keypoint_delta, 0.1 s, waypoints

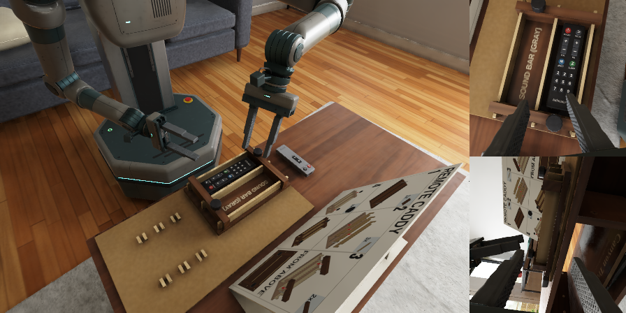R -111 563 560, 87 0 -50, -1 100 0, 69. L 76 483 487, -17 94 -30, -85 1 53, 54. Camera 1014, 3 73 68, 100 -3 0

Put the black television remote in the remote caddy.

R500499500 L516508512509500477522500506
